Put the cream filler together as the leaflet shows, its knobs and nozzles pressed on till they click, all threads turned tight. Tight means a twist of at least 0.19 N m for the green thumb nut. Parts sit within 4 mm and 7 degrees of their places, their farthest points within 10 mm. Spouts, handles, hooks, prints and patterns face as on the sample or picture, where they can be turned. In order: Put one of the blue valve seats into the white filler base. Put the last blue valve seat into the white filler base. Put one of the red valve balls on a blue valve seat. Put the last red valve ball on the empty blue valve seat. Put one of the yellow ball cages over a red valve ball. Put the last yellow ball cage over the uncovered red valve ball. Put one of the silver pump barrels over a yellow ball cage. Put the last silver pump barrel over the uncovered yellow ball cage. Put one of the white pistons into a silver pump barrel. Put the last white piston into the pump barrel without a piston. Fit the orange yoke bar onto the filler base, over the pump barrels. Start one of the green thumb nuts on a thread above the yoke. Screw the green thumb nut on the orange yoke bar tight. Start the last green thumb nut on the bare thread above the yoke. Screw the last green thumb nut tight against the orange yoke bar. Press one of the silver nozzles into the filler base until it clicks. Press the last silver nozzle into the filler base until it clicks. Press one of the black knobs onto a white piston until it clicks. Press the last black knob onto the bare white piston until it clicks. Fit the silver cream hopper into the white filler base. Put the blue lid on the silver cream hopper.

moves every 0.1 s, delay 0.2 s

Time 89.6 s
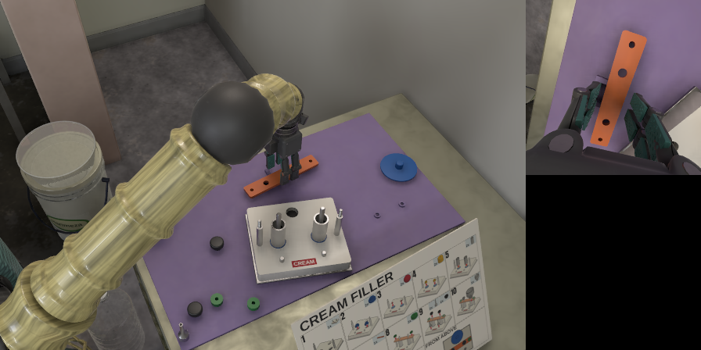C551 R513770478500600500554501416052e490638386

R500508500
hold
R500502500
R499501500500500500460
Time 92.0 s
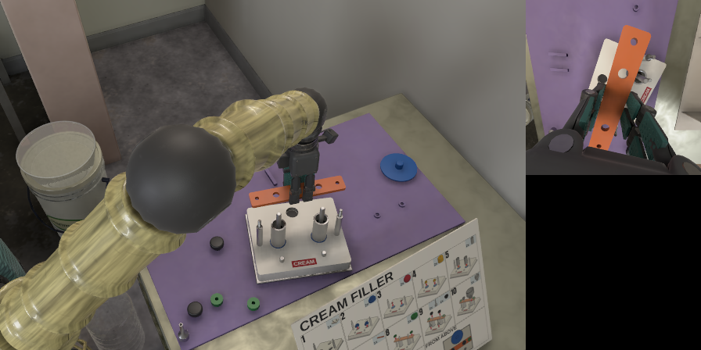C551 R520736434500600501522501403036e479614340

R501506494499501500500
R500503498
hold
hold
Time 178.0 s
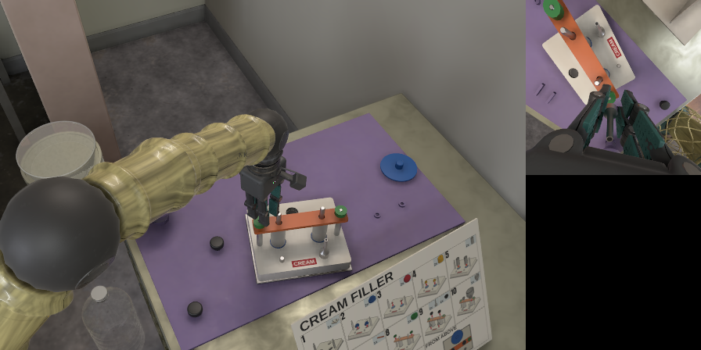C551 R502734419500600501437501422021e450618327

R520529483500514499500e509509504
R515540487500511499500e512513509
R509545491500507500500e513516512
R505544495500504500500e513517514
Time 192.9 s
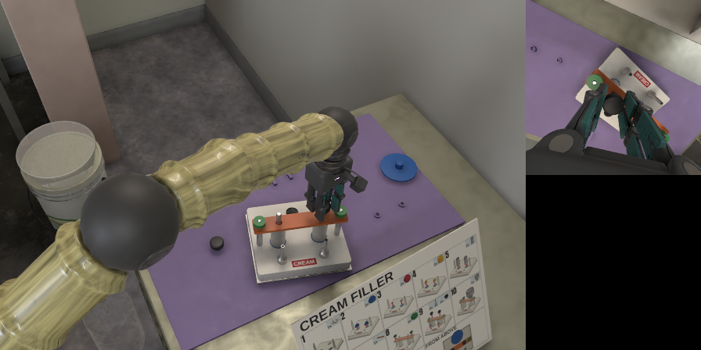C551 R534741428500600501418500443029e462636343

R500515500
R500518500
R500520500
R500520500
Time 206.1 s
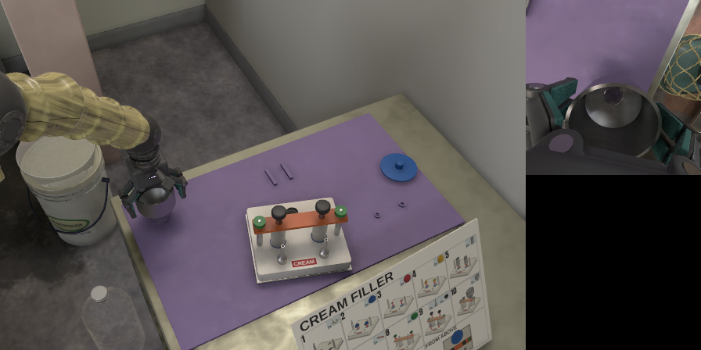C551 R437763447500600501412500453111e414616369

R500500500500500500460
R500500500500500500460
R500500500500500500460
R500499501500500500490
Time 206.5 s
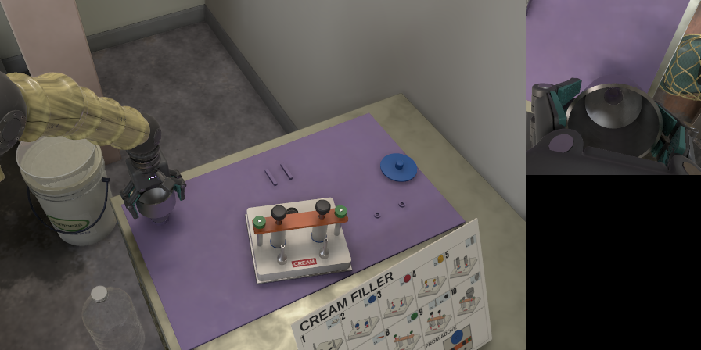C551 R437763447500600501412500453093e414616369

R500493501500500500490
R502485501500500500490
R512476499
R524471499
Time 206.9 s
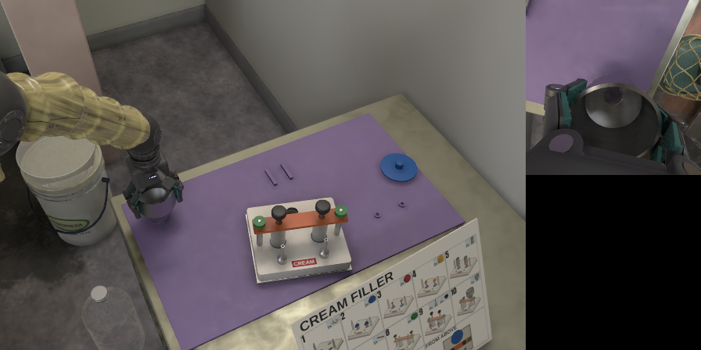C551 R437762447499600500412499453090e414616369

R538478499e520499484
R548488499e529507489
R554495499e531512492
R555494499501499499500
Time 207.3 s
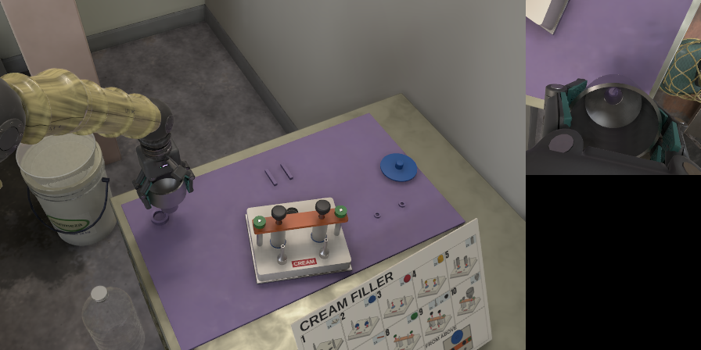C551 R447752447499600500412500453090e418614362

R555494499
R555493499
R555495499e530517495
R555496499500499500500
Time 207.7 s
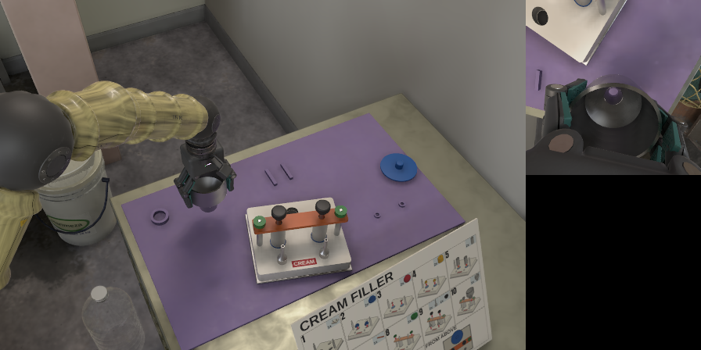C551 R471751446499600501412500452090e432619359

R555496499
R554496499
R552498499
R547500500500499499500e523523500
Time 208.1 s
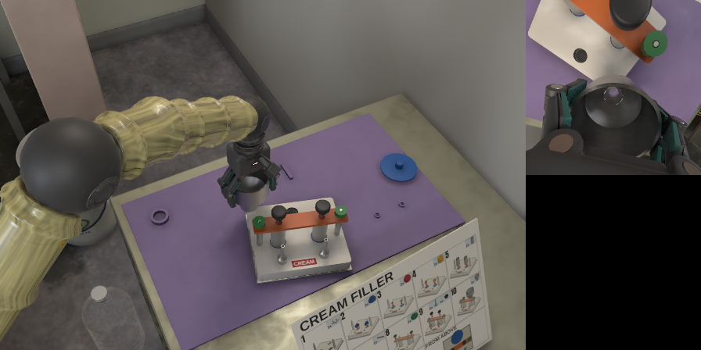C551 R496749446499600501413499451090e445628357

R535503500
R521504500
R508503500
R501500501
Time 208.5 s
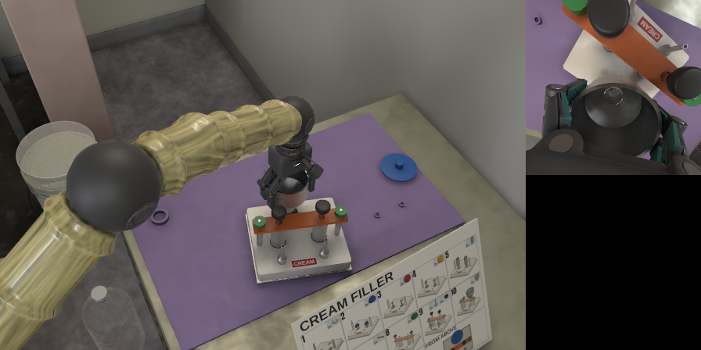C551 R516751445499600500413499451090e455638357

hold
hold
hold
hold
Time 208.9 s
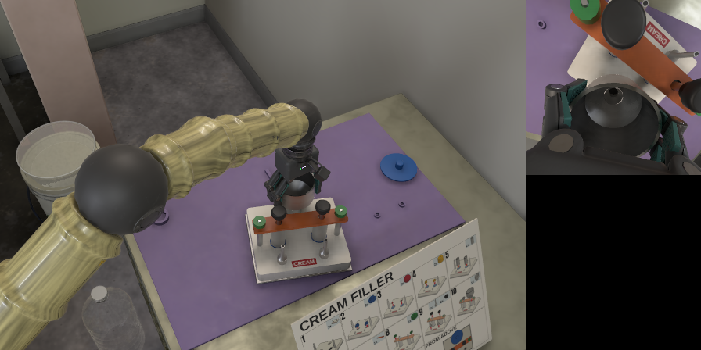C551 R519752445499600500413500451090e456639358

hold
R499500500
R498501500
R498503500
R499503500
R500505500
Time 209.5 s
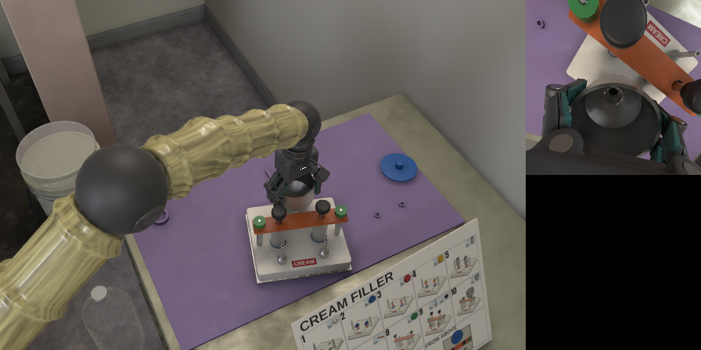C551 R518753445499600500413500451090e456640358

R500507500
R499509500
R499510500
R499512500
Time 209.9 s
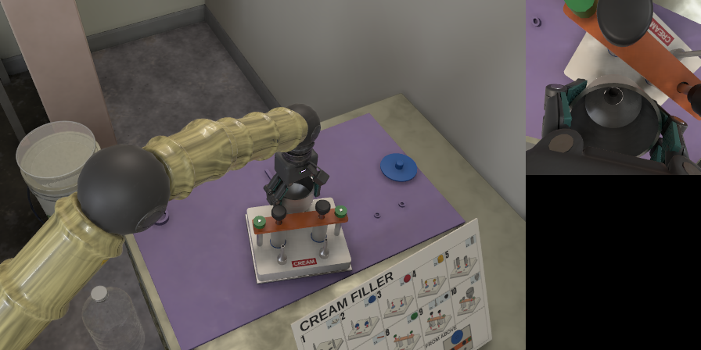C551 R518756445499600500413500451090e456641359

R499516500500500500500
R499518500
R499520500
hold
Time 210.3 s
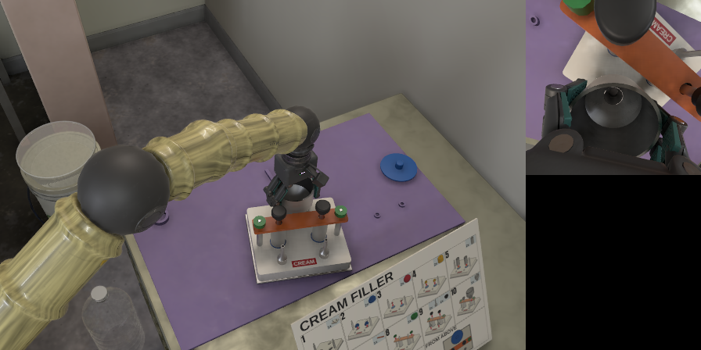C551 R518757445500600501413500451090e457642360

hold
R499513500
R499506500e502501498
R499503500
R499503500500500500510
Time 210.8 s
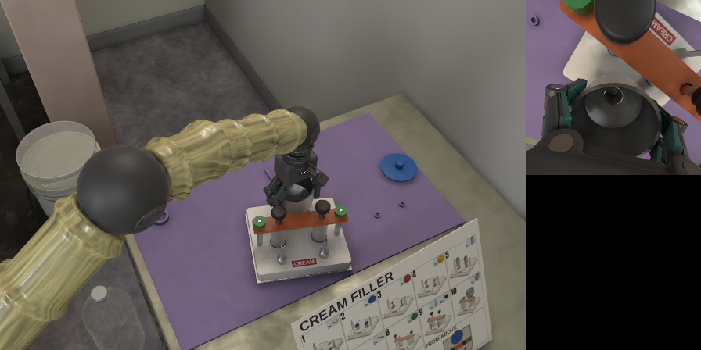C551 R518757445500600501413500451090e456641360

R499502500
hold
hold
R500498500
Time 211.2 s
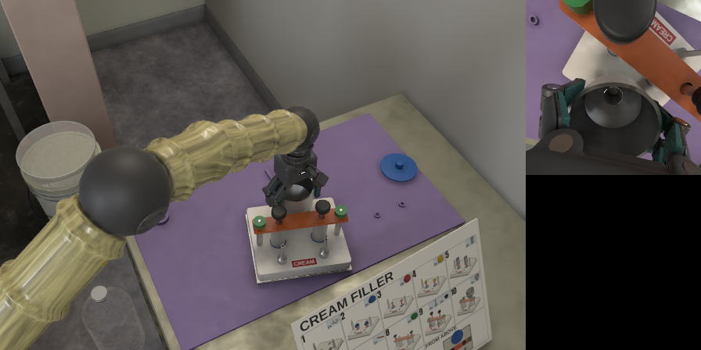C551 R518757445500600501413500451101e457641359

R500493500
R500485500
R500472500
R502462499
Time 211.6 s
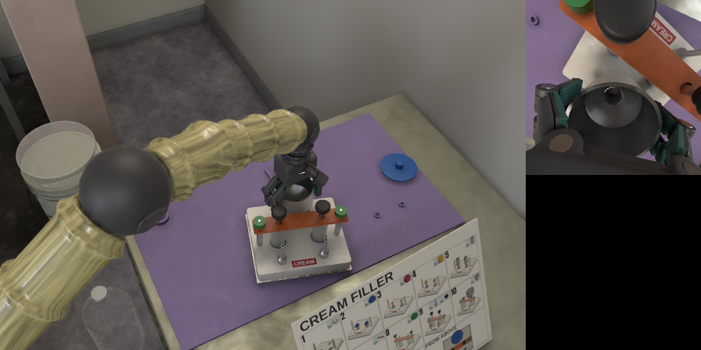C551 R518756445500600501413500451100e457641359

R506458497e496487488
R513461494
R524470489
R532481485
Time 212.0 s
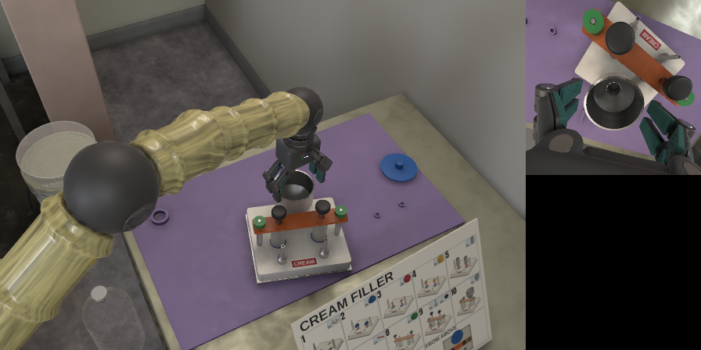C551 R519741444500600501413500451100e454635355

R537491483
R537498484
R528501488e515513494
R517501492
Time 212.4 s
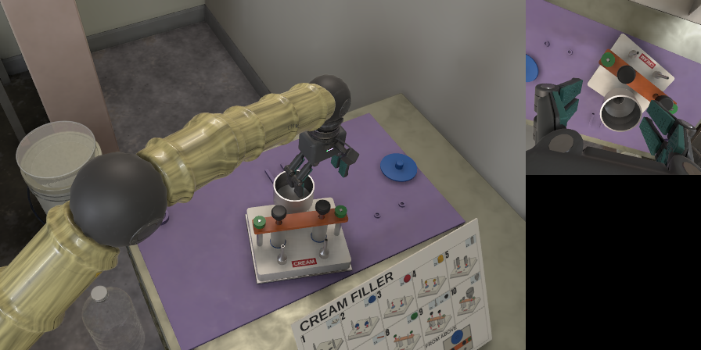C551 R532732438500600501413500451100e458637351

R508499496
hold
hold
hold
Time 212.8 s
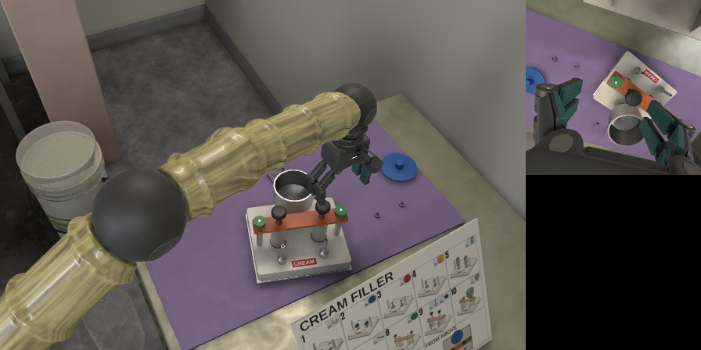C551 R542732434499600501413500451100e463641349

B501500500
B508500504
B520500510
B533500517
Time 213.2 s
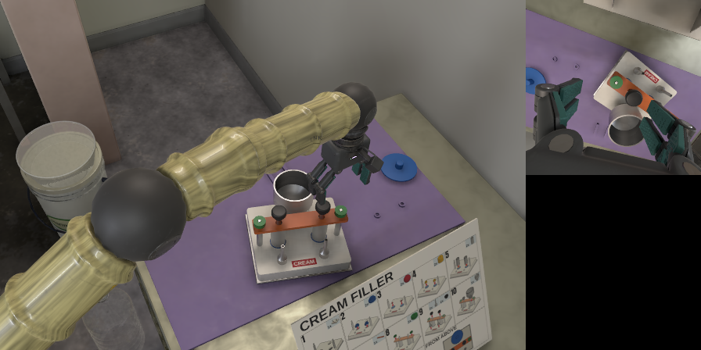C551 R542732434500600501413500451100e462641349

B543501522
R500502502 B550501526
B553501526
B551501525
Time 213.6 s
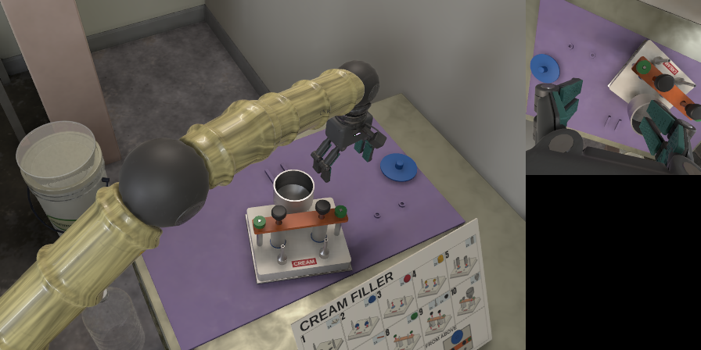C551 R545732454500600501415500447100e470641366

B544501522
B534501517
B521500510
R499497498
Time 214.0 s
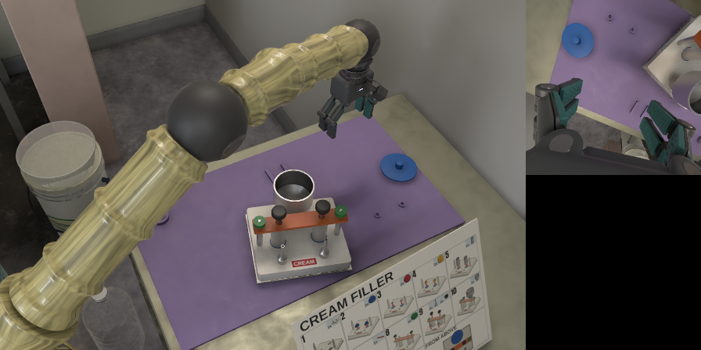C551 R550733487499600500419500441100e481641393

hold
hold
hold
hold
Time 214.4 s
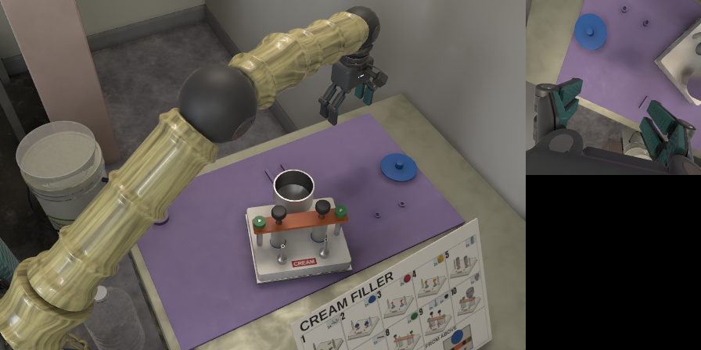C551 R551732494500600501420500439100e484641399

hold
hold
hold
hold
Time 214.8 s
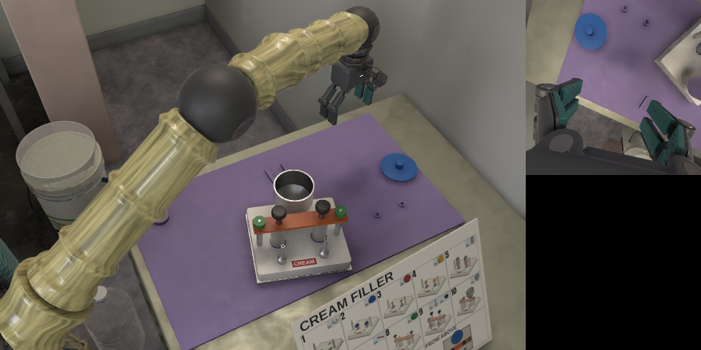C551 R551732494500600501421500439100e484641399

hold
R505504499
R513511498
R525521496
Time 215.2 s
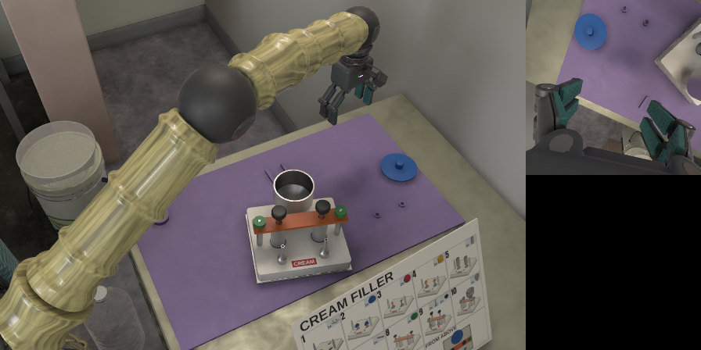C551 R551732494500600501421500439100e484641399

R534529494500500500460
R540533492500500500460
R542534492500499500460
R542535493500499500460
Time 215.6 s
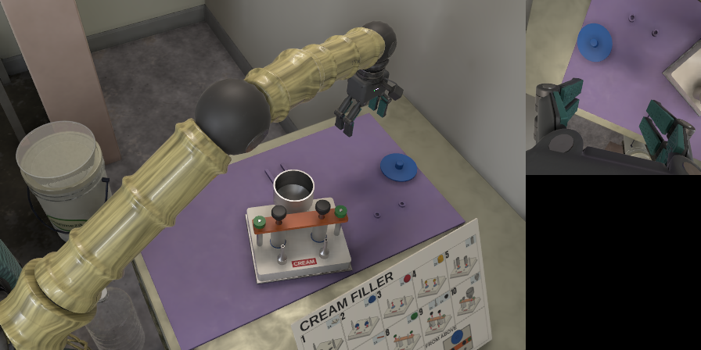C551 R563742492499600500421500439094e489649401

R542535493500500499477
R539534493
R534532494
R523525496
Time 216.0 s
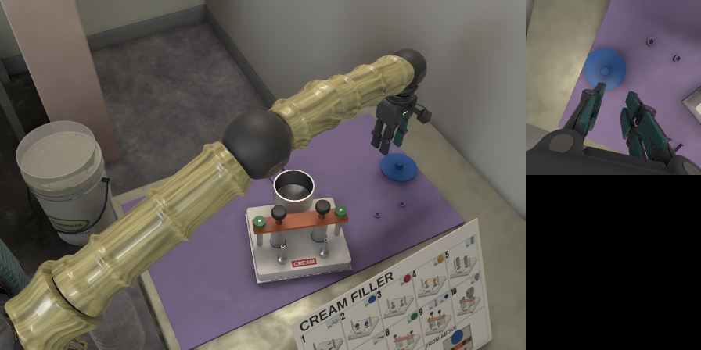C551 R581757488499600500421499439036e498669405

R513517499
R505506500
hold
R499499500
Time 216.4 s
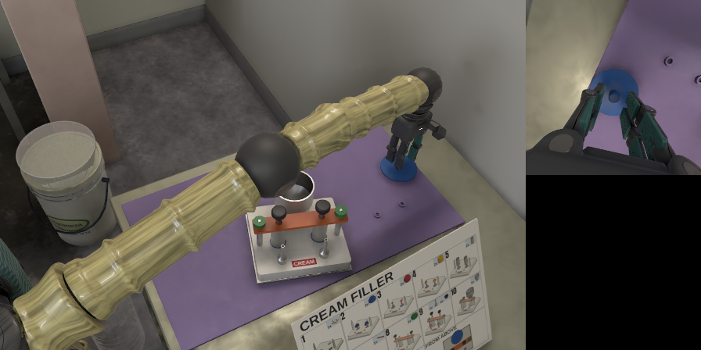C551 R591767487499600500421499439036e502686408

hold
R499501500
R499507499
R499514499
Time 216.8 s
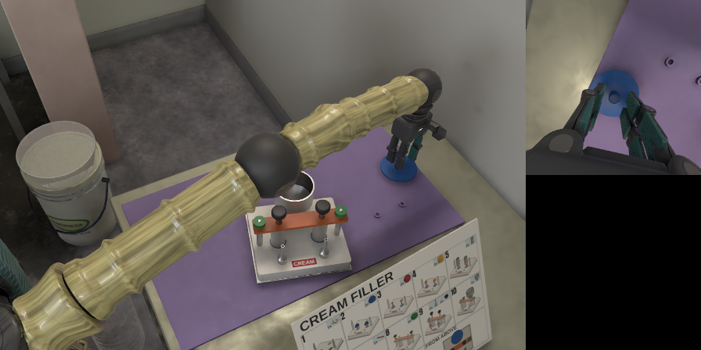C551 R591767486500600500421500439036e502686408

R500514499
R500510500
R499504500
hold
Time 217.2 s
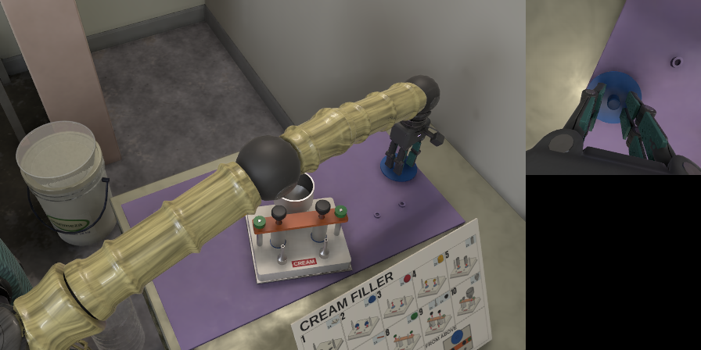C551 R591773486500600500421500439036e503688408

hold
R500500500500500500464
hold
hold
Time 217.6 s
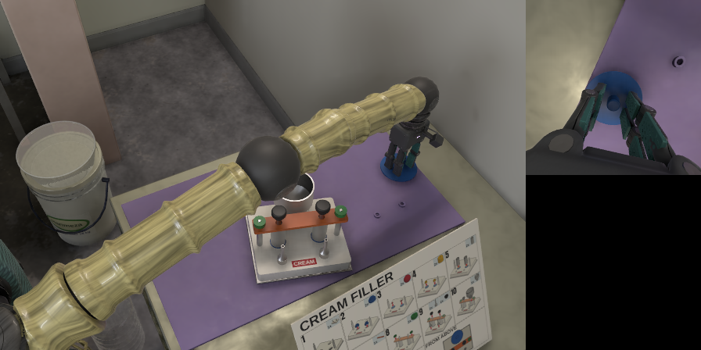C551 R590774486500600500421500439036e503688408

hold
hold
hold
R499498500
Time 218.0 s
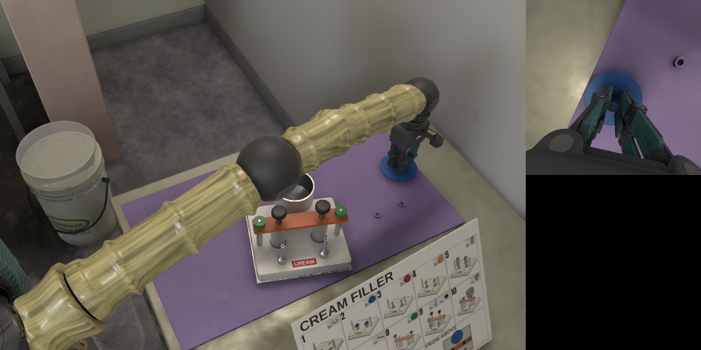C551 R591774486500600500421500439016e503688408

R497493498e502492494
R494485496
R485475491
R474470485
R465467480500499500500
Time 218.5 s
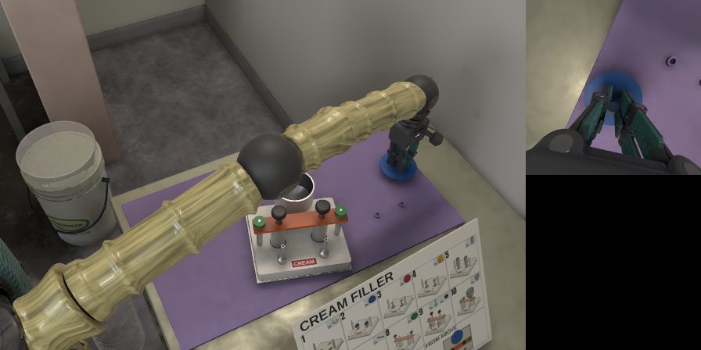C551 R589770485500600500421500439016e503684406

R461467478
R460468476e486444469
R460469476e485450469
R460470476e483454470
